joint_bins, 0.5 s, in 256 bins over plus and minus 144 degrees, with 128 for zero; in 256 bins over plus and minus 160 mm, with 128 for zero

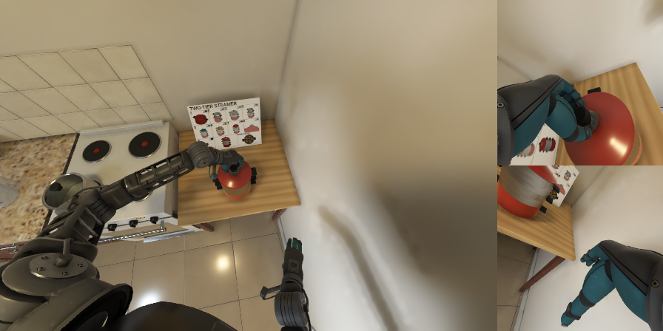R joints -44 15 -27 130 -38 -47 28, 267 -132 988, 16 -15 -98, 97 20 13, 96, tips 15 -12 123, 21 106 124, 4 106 125, -13 107 122. L joints 12 50 -31 110 46 -54 3, 492 236 1056, 0 0 -100, -85 53 0, 42, tips 15 -18 124, 23 -76 125, 6 -76 126, -10 -40 66. Torso joints 685. Base. Head 25 63. Camera 217 27 1749, 41 19 -89, 43 -90 0

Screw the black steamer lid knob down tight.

128 128 128 128 128 128 128 255 128 128 128 128 128 128 128 128 128 128 128 128 125 108 131 130 86 99 174 113 128 128 128 128 128 128 128 128 128 128 128 128 128 128 128 128 128 128
